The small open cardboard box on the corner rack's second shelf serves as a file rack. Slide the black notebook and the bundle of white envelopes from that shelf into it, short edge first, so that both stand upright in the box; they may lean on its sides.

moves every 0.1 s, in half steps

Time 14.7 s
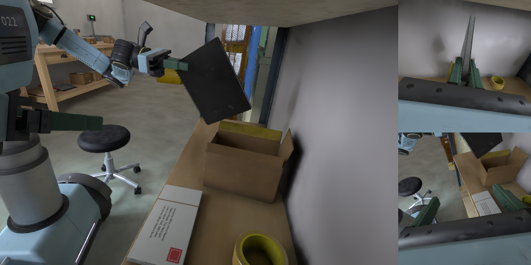C526 R453534322541539582591487460110e366553277 L496522395594506467466510406013e414547477

L522500478482498512500
L515498485486500508500
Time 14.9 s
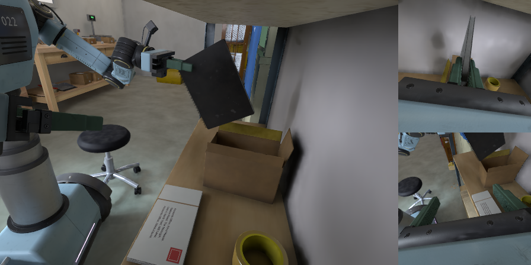C526 R453534322541539582591487460110e366553277 L498522393594508467467502406013e415546473

L507498492493500504500
hold
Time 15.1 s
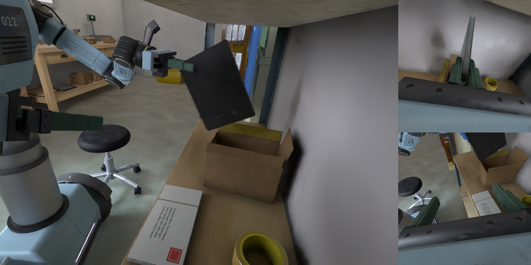C526 R453534322541539582591487460110e366553277 L499522392594509467466500406013e416546472

hold
hold
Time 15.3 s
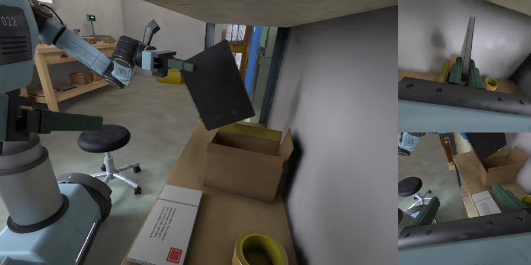C526 R453534322541539582591487460110e366553277 L499522392594509467467500406013e416546472

L515502498500500496500
L533508493499500494500
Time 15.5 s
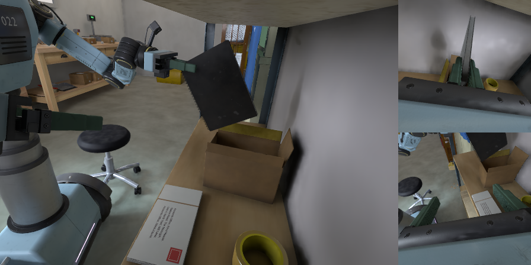C526 R453534322541539582591487460110e366553277 L501522392594508467467500406013e416546471

L551516488499502498500
L561522487499502503500
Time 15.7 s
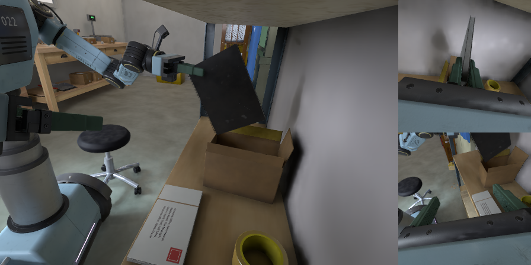C526 R453534322541539582591487460110e366553277 L507525390594509466466500406013e417545470

L564528487502500512500
L560534489507500521500
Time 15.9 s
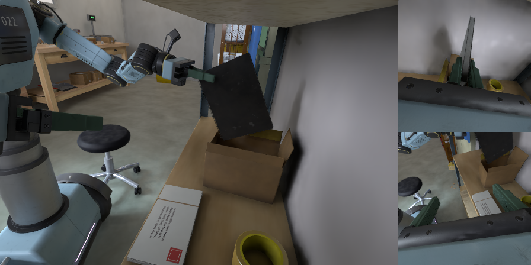C526 R453534322541539582591487460110e366553277 L513528389593513466466499406013e420542467

L554534491507500526500e530460472
L546534493507500526500e526460469
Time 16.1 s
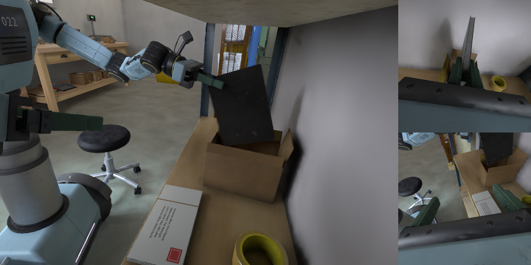C526 R453534322541539582591487460110e367553277 L520533388590526466466498406013e424537463

L542532493507500526500e525458468
L541532496507500526500
